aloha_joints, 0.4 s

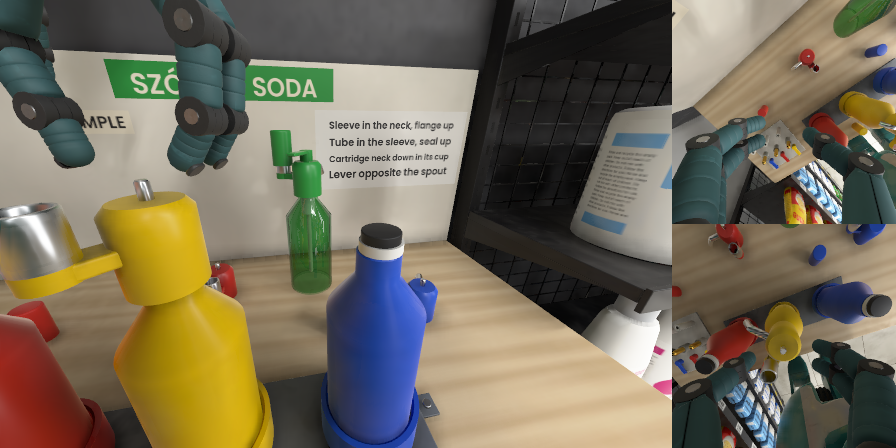R joints 111 20 -66 93 101 -96 -165, 342 110 294, -1 1 -100, -12 -99 -1, 62, tips 0 -40 146, 12 39 146, -12 39 146. L joints 130 72 -112 79 -59 88 -95, 517 335 361, -1 0 -100, -50 -87 0, 40, tips 0 29 145, 12 -28 146, -12 -28 146. Torso joints 472. Base. Camera 201 -1 300, 93 -1 -37, -1 -100 0
[2.261, 1.265, -1.962, 1.374, -1.035, 1.541, -1.666, 0.32, 0.000, 0.029, 0.145, 0.012, -0.028, 0.146, -0.012, -0.028, 0.146, 1.935, 0.352, -1.150, 1.625, 1.757, -1.683, -2.886, 0.49, 0.000, -0.040, 0.146, 0.012, 0.039, 0.146, -0.012, 0.039, 0.146, 0.472, 0.000, 0.000, 0.000]

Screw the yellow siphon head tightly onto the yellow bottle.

[2.261, 1.265, -1.962, 1.373, -1.035, 1.541, -1.666, 0.32, 0.000, 0.029, 0.145, 0.012, -0.027, 0.146, -0.012, -0.028, 0.146, 1.911, 0.344, -1.167, 1.632, 1.731, -1.666, -2.884, 0.49, 0.000, -0.040, 0.146, 0.012, 0.039, 0.146, -0.012, 0.038, 0.146, 0.472, 0.000, 0.000, 0.000]
